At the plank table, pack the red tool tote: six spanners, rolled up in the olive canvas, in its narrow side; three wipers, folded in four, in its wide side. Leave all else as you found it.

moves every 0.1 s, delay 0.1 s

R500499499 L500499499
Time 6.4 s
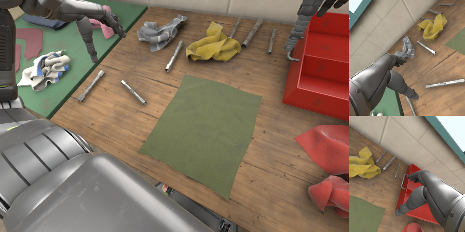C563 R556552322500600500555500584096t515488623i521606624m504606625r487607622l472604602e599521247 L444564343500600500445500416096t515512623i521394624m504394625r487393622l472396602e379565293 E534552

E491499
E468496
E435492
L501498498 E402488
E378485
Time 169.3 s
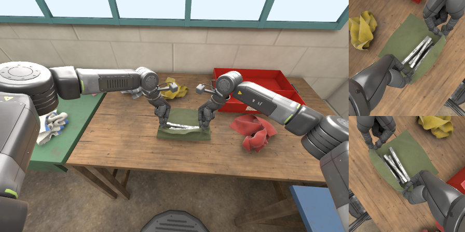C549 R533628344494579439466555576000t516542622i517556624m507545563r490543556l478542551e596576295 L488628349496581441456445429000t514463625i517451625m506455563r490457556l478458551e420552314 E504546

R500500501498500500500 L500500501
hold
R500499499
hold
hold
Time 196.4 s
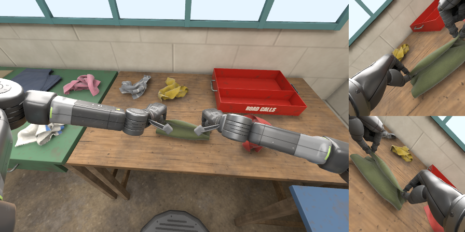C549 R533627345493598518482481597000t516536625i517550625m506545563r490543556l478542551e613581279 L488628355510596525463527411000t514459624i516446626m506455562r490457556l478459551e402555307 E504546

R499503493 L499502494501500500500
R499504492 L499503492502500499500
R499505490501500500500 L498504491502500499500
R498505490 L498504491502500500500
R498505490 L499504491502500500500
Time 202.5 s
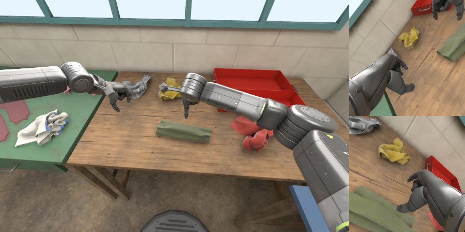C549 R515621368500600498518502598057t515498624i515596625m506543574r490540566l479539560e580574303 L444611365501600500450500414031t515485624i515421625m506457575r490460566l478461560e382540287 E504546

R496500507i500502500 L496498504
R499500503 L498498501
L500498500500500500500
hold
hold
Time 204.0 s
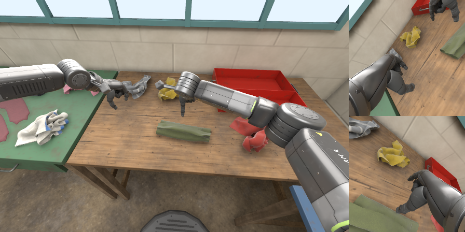C549 R513621372500600500521500598063t515494624i515600625m506543574r490540566l479539560e575574304 L441611367500600500448500415031t515485624i515421625m506457575r490460566l478461560e382540287 E504546

Rt500495499i505505499m498540546r497527550l499510538
Rt500495499i504504499m499559536r496560548l495542546
Rm500542518r499559526l491561528
Rm500523502r500534505l494553503
Rm500510499r501515498l498526493
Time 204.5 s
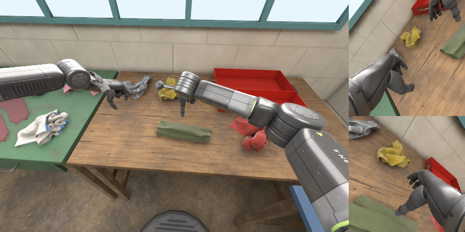C549 R513621372500600500521500598096t515488623i520605624m504596626r487590624l474576610e575574304 L441611367500600500448500415031t515485624i515421625m506457575r490460566l478461560e382540287 E504546

Rr500508499l500510495
R501500499r500506499
R501503499
R501509499m500501500
R500515499
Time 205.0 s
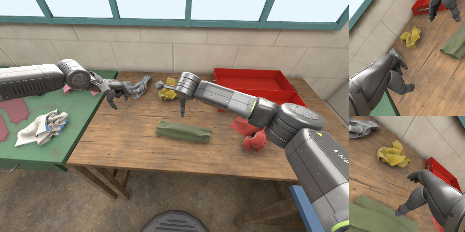C549 R513622372500600500521500598096t515488623i521605624m504606625r487606622l472604603e575574304 L441611367500600500448500415031t515485624i515421625m506457575r490460566l478461560e382540287 E504546

R500518499
R501520500
R501517499
R500513495
R500507492
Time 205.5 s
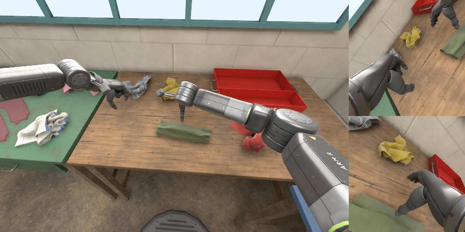C549 R513631372500600500521500598096t515488623i521605624m504606625r487607621l472604602e574578303 L441611367500600500448500415031t515485624i515421625m506457575r490460566l478461560e382540287 E504546

R500502490
R499499489
R499498489
R499498488
R499498488
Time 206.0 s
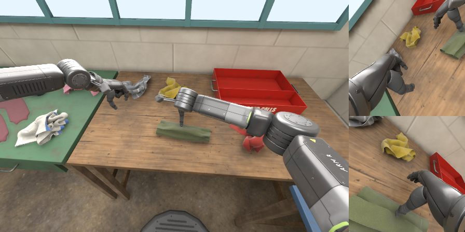C549 R512633368500600500521500598096t515488623i521605624m504606625r487607621l472604602e576580302 L441611367500600500448500415031t515485624i515421625m506457575r490460566l478461560e382540287 E504546

R499498488e501505498
R499497488
R499498488
R498498488
R498499488
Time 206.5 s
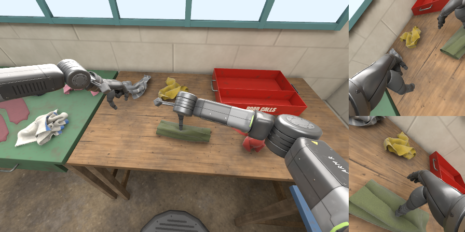C549 R511633362500600500521500598096t515488623i521605624m504606625r487607621l472604602e577581301 L441611367500600500448500415031t515485624i515421625m506457575r490460566l478461560e382540288 E504546

R498499489
R499499488
R499499488
R499499488
R499500488
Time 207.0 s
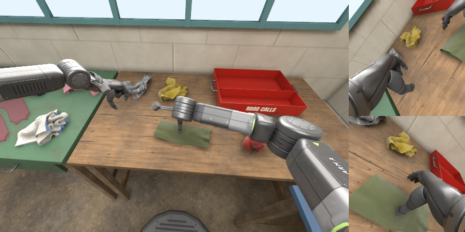C549 R510633356500600500521500598096t515488623i521605624m504606625r487607621l472604602e578582301 L441611367500600500448500415031t515485624i515421625m506457575r490460566l478461560e382540288 E504546

R499501489
R499502489
R499503489
R499503489
R499502491
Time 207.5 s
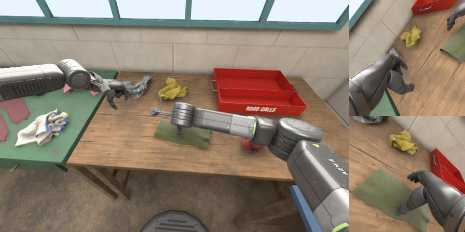C549 R509634351500600500521500598096t515488623i521605624m504606625r487607621l472604602e579583300 L441611367500600500448500415031t515485624i515421625m506457575r490460566l478461560e382540288 E504546

R499501494
R500500496
hold
hold
hold
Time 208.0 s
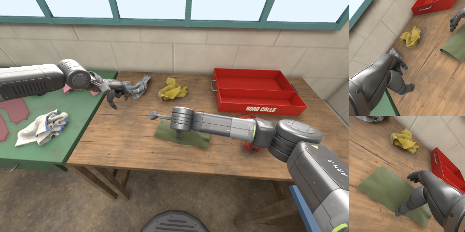C549 R508635348500600500521500598096t515488623i521605624m504606625r487607621l472604602e579584300 L441611367500600500448500415031t515485624i515421625m506457575r490460566l478461560e382540288 E504546

R501501499t500501500i500499500m500499500r500499500l500499500
R501502499t500503501i500497501m500497500r500497500l500498501
R501504499t500503501m500496500r500497500
R501505499t500505501i500495501r500498500
R501506499t500505501m500499500r500496500l500497502
R502505499t500510502i500494501m500498500r500494500l501496502
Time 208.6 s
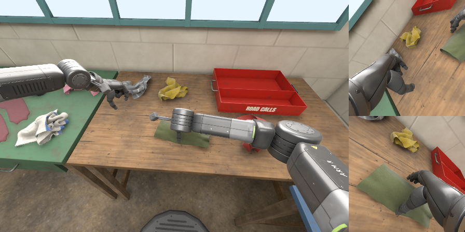C549 R508637348500600500521500598096t515491624i521602625m504603625r488603622l472602603e579585299 L441611367500600500448500415031t515485624i515421625m506457575r490460566l478461560e382540288 E504546

R502504499t500503500i500497500m500495500r500496500l501499500
R502502499t500504501i500498501m500498501r500495500l500497502
R501502499t500498499i500500499m500498500r500498500l500502499
Rt500501499i500496500m500495500r500495500l500498502
R500501498i500497500m500495500l500495502
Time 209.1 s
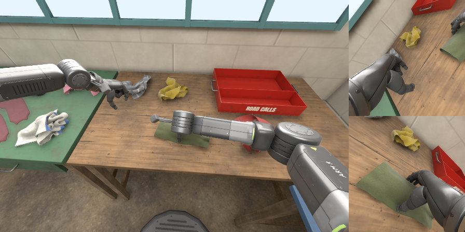C549 R509639348500600500521500598085t515498625i521597626m504600626r488596621l472599605e579586299 L441611367500600500448500415031t515485624i515421625m506457575r490460566l478461560e382540288 E504546

R500501498t500503499i500495500m500495500r500495500l500493503
Rt500505500m500495500r500496500
Ri500495500m500495500l500499500
Rt500504500i500498500m500499500r500497500l500499500
Rt500513500i500493501m500497500r500497500
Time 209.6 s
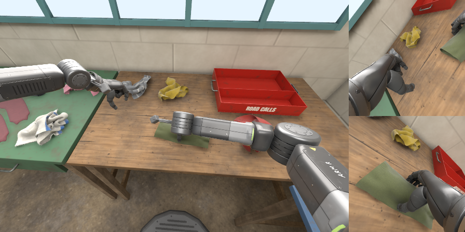C549 R508640348500600500521500598076t515502624i521593625m504593625r488591621l473589609e579586299 L441611367500600500448500415031t515485624i515421625m506457575r490460566l478461560e382540288 E504546

Rt501522499i500488501m500494500r500497500
Rt501525498i500486500m500492500r500496500l499502499
Rt501523498i500485500m500492500r500495500l499501499
Rt501523498l499501499
R501501500t501524498i500486500m500492500r500495500l499501499
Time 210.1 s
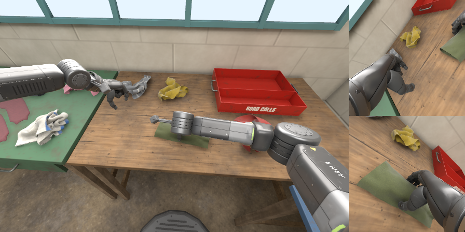C549 R508639348500600500521500598067t515508624i520590625m504590625r488588621l473585610e579586299 L441611367500600500448500415031t515485624i515421625m506457575r490460566l478461560e382540288 E504546

Rt501524497l499502499
Ri500486500l499502498
Rt501523496i500487499m500493499r500497500l499498498
Rt501522496i500487499m500492499r500497500l500495499
Ri500486498m500492499r500497500l500495499
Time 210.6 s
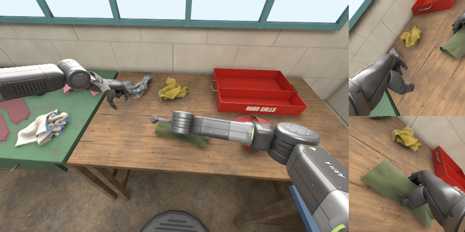C549 R508640348500600500521500598048t516520624i521582626m504583625r488584621l473583610e579586299 L441611367500600500448500415031t515485624i515421625m506457575r490460566l478461560e382540288 E504546

Rt501519496i500485498m500492499r500497500l500495500
Rr500497500
Ri500485498r500497500
Rt501520495m500493499r500497500l500498500
Rr500497500
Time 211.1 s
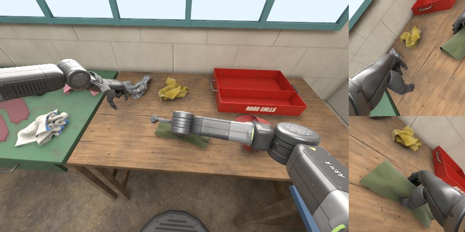C549 R508640348500600500521500598046t516520624i521581626m504581625r488580621l473578609e579586299 L441611367500600500448500415031t515485624i515421625m506457575r490460566l478461560e382540288 E504546

Rr500497500
hold
Ri500485498m500492499r500497500
Rt501521495
hold
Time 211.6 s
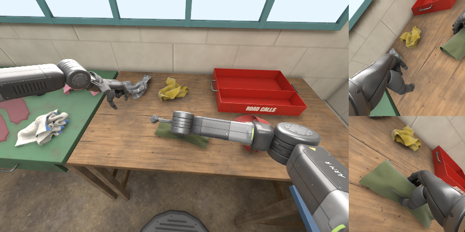C549 R508640348500600500521500598046t516520624i521581625m504580625r488579622l473577609e579586299 L441611367500600500448500415031t515485624i515421625m506457575r490460566l478461560e382540288 E504546

Ri500485498l499499500
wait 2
R501499499l500499500
R501498499
R501496499
R501494499
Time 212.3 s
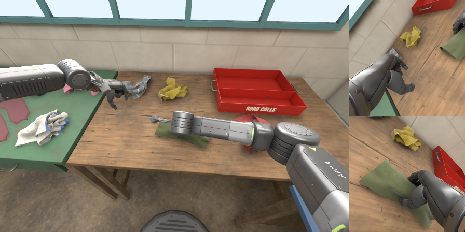C549 R508640348500600500521500598046t517520624i521581625m504580625r488579622l472576609e579586299 L441611367500600500448500415031t515485624i515421625m506457575r490460566l478461560e382540288 E504546

R501492499i500485498r500497500
R501491500i500485498
R501489500t500522495l500498500
R501489499t501520495i500486498m501493499r500497499l500497500
R501489500t501517495i500487498m500493499r500497499l500496500
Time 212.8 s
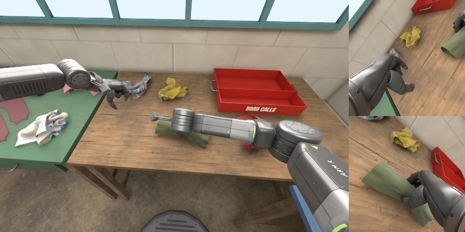C549 R509636348500600500521500598034t516527623i521575625m504576625r488576622l472575609e580585300 L441610367500600500448500415031t515485624i515421625m506457575r490460566l478461560e382540288 E504546

R501487500t501517495
R501487499t501518495l500498500
R500487498t501519495i499487498m500493499r500498500e499498501
R500489499i499486497l500498500
R500490499t501520494m501492498r500498500
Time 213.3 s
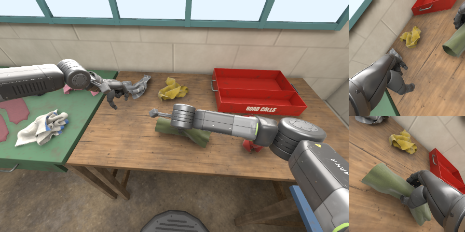C549 R508631348500600500521500598033t516526624i521574626m504575625r487575621l473571609e580583300 L441611367500600500448500415031t515485624i515421625m506457575r490460566l478461560e382540287 E504546

Rr500498500
Rt501521494r500497500
hold
hold
Ri500486497r500497499l500499500
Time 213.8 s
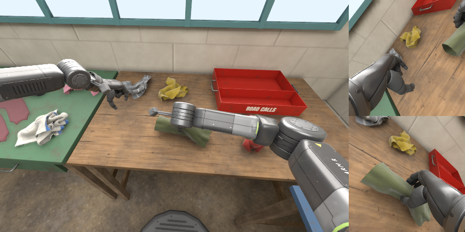C549 R508630348500600500521500598033t516526624i521574625m504574625r487574622l473570609e580582300 L441611367500600500448500415031t515485624i515421625m506457575r490460566l478461560e382540287 E504546

hold
hold
R501497499502500499500
R501497499503500499500
R500496499506500499500
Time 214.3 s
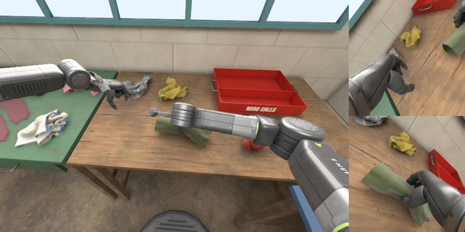C549 R509630348501600502521498598033t516525624i521573625m504574625r487573621l473569609e580582300 L441611367500600500448500415031t515485624i515421625m506457575r490460566l478461560e382540287 E504546

R500496499508500499500e501493503
R501496498509499498500e501487505 Le501497501
R501495499511499498500e500484506
R501495499511499498500e498484506
R500496498511499498500m500493498r500498500e496485506
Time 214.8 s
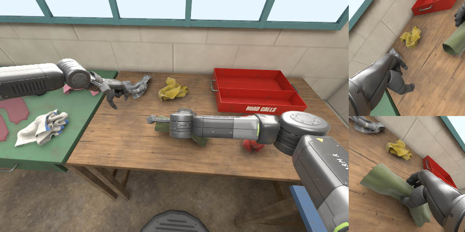C549 R509629348504598517520482596033t516525624i521573625m504573625r487573621l473569609e580578302 L441610367500600500448500415031t515485624i515421625m506457575r490460566l478461560e382539287 E504546

R500496498511499497500e494485506
R501496498511499497500e492484506
R501496499511500498500r500497500e491484506
R501496499511500498500e488481507
R500496499511499498500e482475509
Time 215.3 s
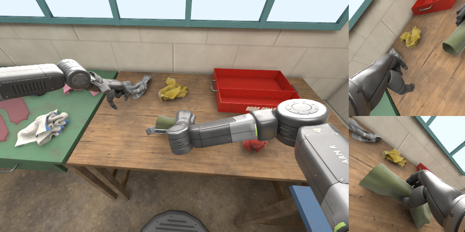C549 R509628349508593536517463591033t516525624i521573625m504573625r487573622l473569609e577571305 L441611367500600500448500415031t515485624i515421625m506457575r490460566l478461560e382539288 E504546

R501496499511499497500t501523493m500493498r500497499e478471509
R501497498511499497500e474473508
R501497498511499497500e473476506
R501497498510500498500e472481504
R501497499510500498500e471486502
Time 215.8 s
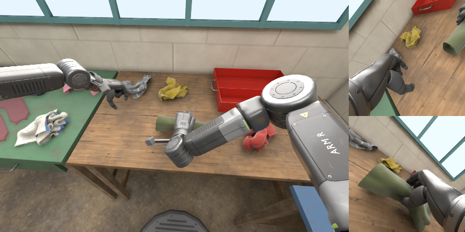C549 R509627349511583554513445582033t516525624i521573625m504573625r487572621l473569609e566557309 L441610367500600500448500415031t515485624i515421625m506457575r490460566l478461560e382539287 E504546

R501500497509500498500l500499500e473491501
R501502495508500498500e476497500
R500504493507500498500i500487497e480501500
R499505492506500499500e481505499
R499507492505500499500e483507499
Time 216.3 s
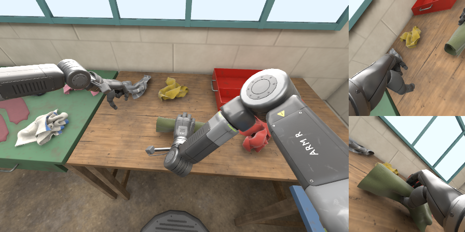C549 R509629348513574566511433573033t516524624i521572625m504572625r487572621l473568609e554554309 L441611367500600500448500415031t515485624i515421625m506457575r490460566l478461560e382539288 E504546

R500506492504500499500e487507499
R500506491503500499500e490507499
R499504492e490507498
R499504492502500500500e492507498
R500504493
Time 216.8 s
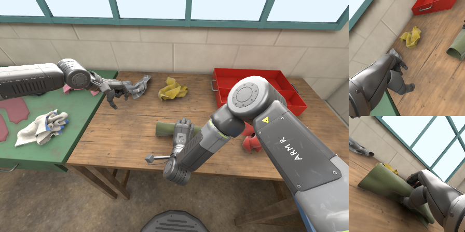C549 R508633345514570570510428569033t516524624i521572625m504572625r487572621l473568609e547558309 L442610367500600500448500415031t515485624i515421625m506457575r490460566l478461560e382539288 E504546

R500504493500500500500
R500503495
R500502496
R501500497
hold
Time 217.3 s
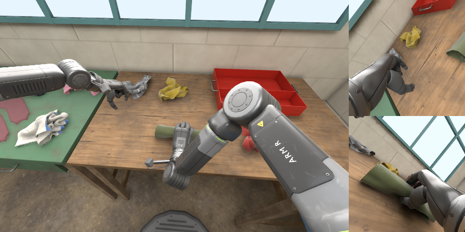C549 R508635343514569571510428569033t516525624i521572625m504572625r487572621l473568609e545561308 L442611367500600500448500415031t515485624i515421625m506457575r490460566l478461560e382539288 E504546

R501498498
hold
hold
hold
hold
R500499499
